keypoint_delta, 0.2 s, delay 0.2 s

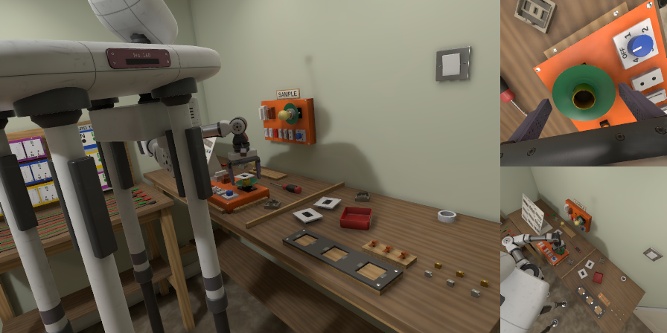R -65 378 1199, 0 100 0, -94 0 -34, 104. Base. Camera 465, -3 26 96, 99 13 0

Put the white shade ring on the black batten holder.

R574466461461501427530500549 B500500500
